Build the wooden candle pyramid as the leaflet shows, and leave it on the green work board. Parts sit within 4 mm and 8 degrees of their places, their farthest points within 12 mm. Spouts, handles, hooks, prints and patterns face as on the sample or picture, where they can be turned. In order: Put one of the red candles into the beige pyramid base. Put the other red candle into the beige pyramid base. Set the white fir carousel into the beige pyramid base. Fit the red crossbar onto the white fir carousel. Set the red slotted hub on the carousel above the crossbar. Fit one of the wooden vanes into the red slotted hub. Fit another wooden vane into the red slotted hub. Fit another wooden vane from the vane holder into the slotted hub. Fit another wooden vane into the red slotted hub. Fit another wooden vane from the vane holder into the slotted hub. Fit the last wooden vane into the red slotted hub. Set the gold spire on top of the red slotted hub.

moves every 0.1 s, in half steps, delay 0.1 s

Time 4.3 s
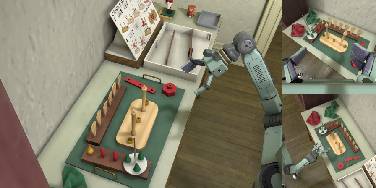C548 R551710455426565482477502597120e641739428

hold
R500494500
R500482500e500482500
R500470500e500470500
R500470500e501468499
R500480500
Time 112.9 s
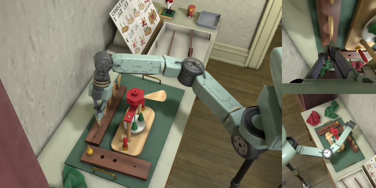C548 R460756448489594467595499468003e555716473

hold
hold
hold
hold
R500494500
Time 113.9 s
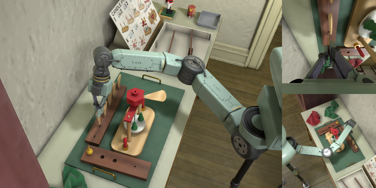C548 R460748448489594467595500468002e555712473

R508414509500496506500
R518420519498492510500
R530434532498486518500
R539450542498480524500
R545462546498478527500
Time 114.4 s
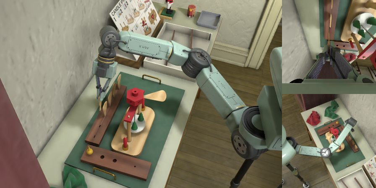C548 R466726454480591464597512478002e562703475

R546468544499476528500
R547474541499476528500
R547478539499478528500
R547480536500478527500
R547482536502478528500
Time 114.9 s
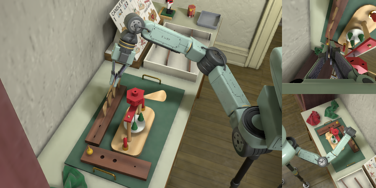C548 R479719465465584458592538499002e580710483

R546486531503476530500e555546515
R544490527502476528500e543550512
R543492526502476528500e538546508
R544494524502476528500e542542507
R542496519502478528500
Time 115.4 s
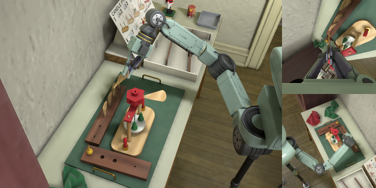C548 R490716472453574452578560517002e591720486

R539496516502478528500
R538500514502476528500
R536502513502474528500
R534502510503474527500
R532502508502474526500
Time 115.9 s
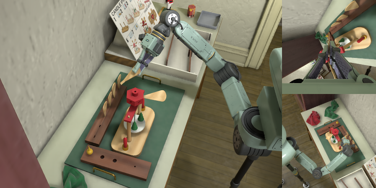C548 R502716477446560441550579535002e600734486

R531504507502474526500
R530506505500474527500
R525506501500474527500
R524504499500472527500
R521506497501472524500
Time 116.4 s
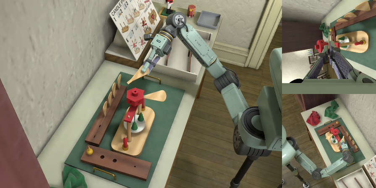C548 R509717478448549430522587544002e601742484

R519506496501472524500e503506497
R517506495501472524500e506496500
R517504495501472524500e504492502
R514506492499470523500e497490503
R512504492501470521500e494486503
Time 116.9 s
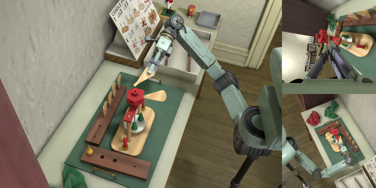C548 R514718476459538417489588546002e601745484

R507504490501472521500e490484504
R506504489499474520500e493484504
R504502493499480514500e494486503
R504500496500488508500e494490503
R501500499501494504500
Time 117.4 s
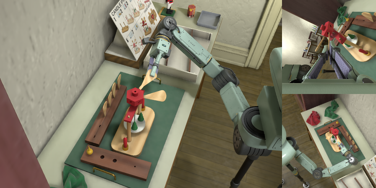C548 R516719474473532409464584540002e599741485

hold
R499500499500500500500
hold
hold
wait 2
R500500500499498496500
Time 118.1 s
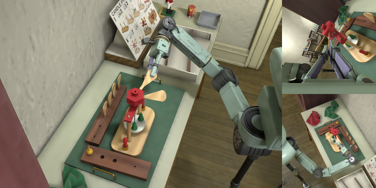C548 R516719474474532409462584540002e599740485

R497500497499496493500
R495498494499496493500
R495498491497498494500
R495500491499498496500
R496502493
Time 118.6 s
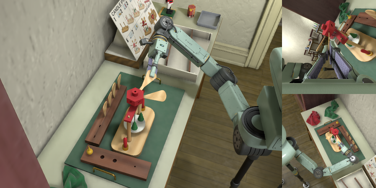C548 R515719473478532408466586538002e596739485

R496502493
R495502491
R493502490
R493506490
R493506490
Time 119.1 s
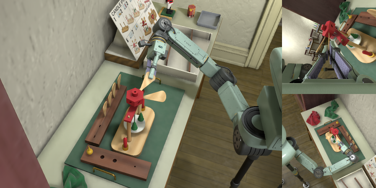C548 R514719471478532408466586538002e596739485

R495506491
hold
hold
hold
hold
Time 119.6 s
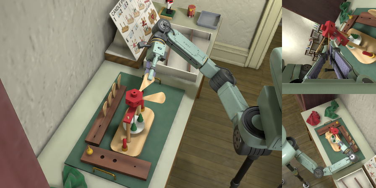C548 R513720469478531407466586537002e596740485

hold
R493504498504494496500e491480503
R490504498506492495500e486468505
R497510491501504499500e520490504
R505516487497516506500e551520499
R499512493501504501500
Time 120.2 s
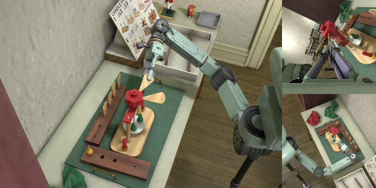C548 R513720469476529407465586536002e600739485

R487502498509488492500
R493506496506496495500
R505512490500512503500
R500508494503504497500
R489502500510488490500
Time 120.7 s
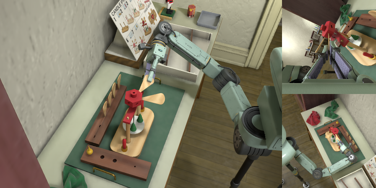C548 R513721468475529408465586536002e600740485

R493506496504496496500
R505514490499512501500
R500508494503502497500
R489502500510488490500
R494506497507496496500
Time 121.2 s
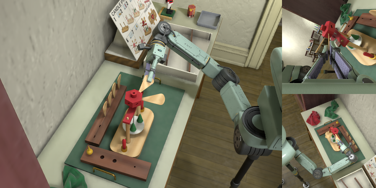C548 R512720468478530407465587536002e599740485

R505514490500512503500
R504512493500510500500
R493506498506496495500
R492504500
hold
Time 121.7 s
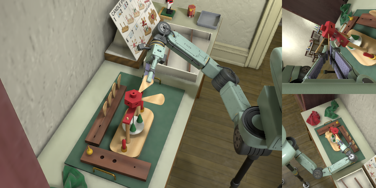C548 R512721468478529407465586536002e598739485

hold
R497506497504498496500
hold
hold
hold
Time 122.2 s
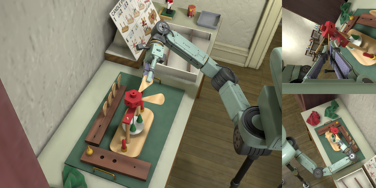C548 R512720468478530407465587536002e598739485

R492506497509494495500
R489506497512490492500
R497514491507504496500
R508520485501516501500
R499514490504504496500
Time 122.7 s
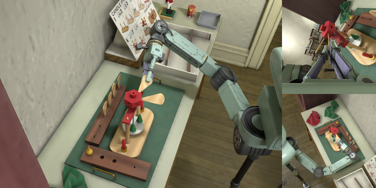C548 R512721467475529408465586537002e600740485

R485506498513484488500
R492512494509494492500
R503520486501514501500
R500514492506504497500
R487506498513484488500
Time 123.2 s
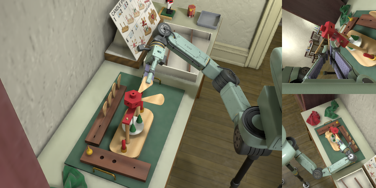C548 R512721466474528408465586536002e599741485

R492510494509496492500
R505518487503514500500
R499512493507504496500
R486506499513486488500
R493512496509494492500
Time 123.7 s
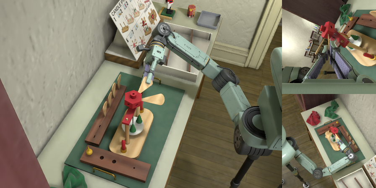C548 R511721466478531407465586537002e599740485

R506518489501514501500e540520499
R500514492506504497500e515496502
R486506499513484488500
R487508498512488489500
R499514490504504496500
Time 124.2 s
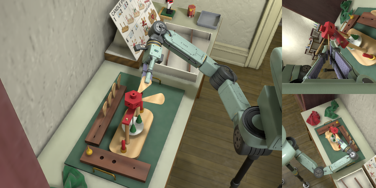C548 R510720466482532407465586536002e596737485

R502514490504508499500
hold
hold
hold
hold
R492510497510492490500
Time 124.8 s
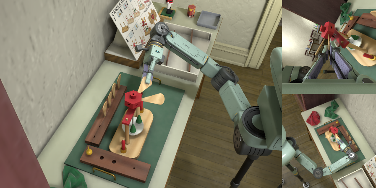C548 R510721466478530407465586537002e598738485

R489508497512490489500
R497514491504504496500
R509520486500516503500
R500514492506502497500
R486506499513484488500
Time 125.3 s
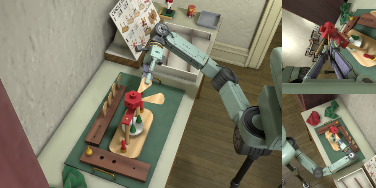C548 R511721465475529408465586536002e600740485

R492512494509496492500
R505518487501514501500
R500514492506504497500
R486506499513484488500
R492510497509494492500
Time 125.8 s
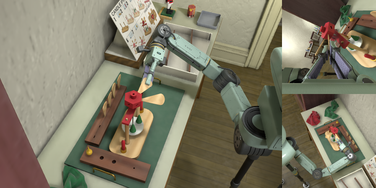C548 R511721465475529408465586537002e599740485

R506518489503514500500
R502514493506504497500
R486506499513484488500
R487508498512488489500
R500514492506504497500
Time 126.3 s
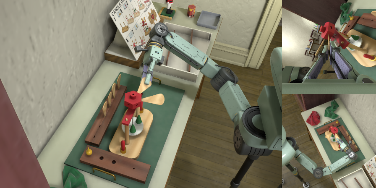C548 R509721465481531407465586536002e595738485

R503516492504508499500
hold
R496512496
hold
hold
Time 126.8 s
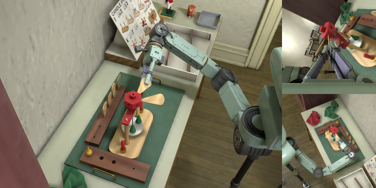C548 R510721464478530407465586536002e597739485

R492510497510492490500
R489508497512490489500
R497514491507504496500
R508520485500516503500
R500514492504504496500
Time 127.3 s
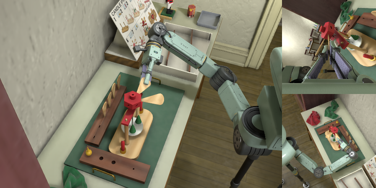C548 R510721464477530407465586537002e596738485

R485506498513484488500
R486508497512488489500
R499514490506504497500
R503516492504508499500
hold
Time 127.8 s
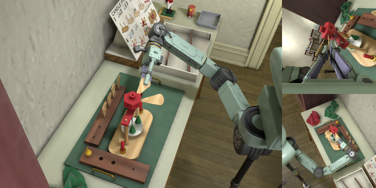C548 R509721464478531407465586537002e596738485

hold
hold
hold
hold
hold
Re490508498
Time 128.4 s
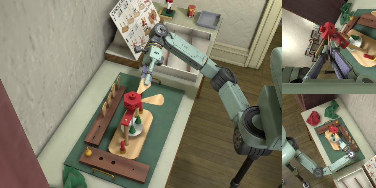C548 R509721464478530407465586537002e597739485

Re479528492
Re471534489
Re469534488
R497512494e475524491
R499506496e490502498
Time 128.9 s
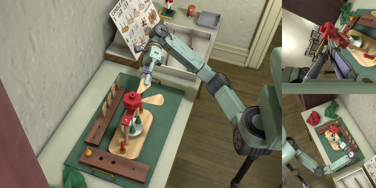C548 R509721464478530407465586537002e592747483

R500500497e504484504
R501492499506500497500
R507488496504506499500
R516488491500518500500
R523492487499528501500
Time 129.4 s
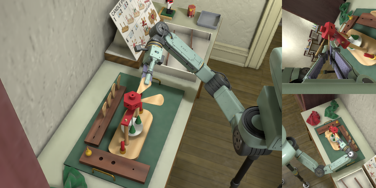C548 R510719463475534409468586541002e595747483

R526498481499536501500
R526498478499538501500
R525498477499536501500
R522500474499538501500
R519500471497538500500
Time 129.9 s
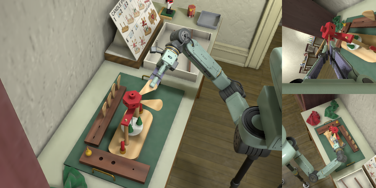C548 R517718457446533423483585549002e615758478

R518500470497538500500
R515500469499536501500
R514500468500536500500
R511500468500536500500
R508498468499536501500
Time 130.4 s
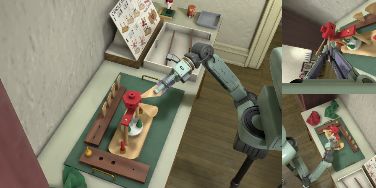C548 R521719449424533445500586551002e629764472

R507500466499538501500
R505502468500534500500
R502504476500526500500
R499504487500516500513
hold
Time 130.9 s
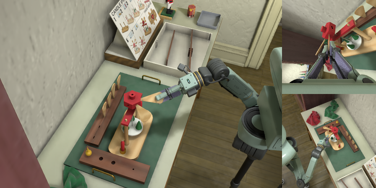C548 R522719441410533472516586549002e640763467

R500502500
hold
hold
hold
hold
hold
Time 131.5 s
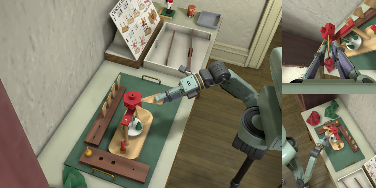C548 R522719441409533474517586548019e641763467

hold
R501496507
R502488520500502500500
R501476537
R498466551499500499500
R488454552495502491500
R476444542491506484500
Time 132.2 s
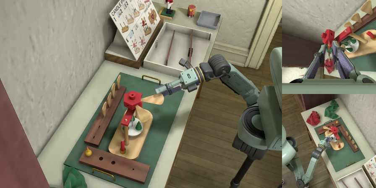C548 R522715448409533475518586548019e640759469

R458434520487510477500
R445432502484512474500
R437434491484512474500
R443442485487512477500
R459458489491510484500
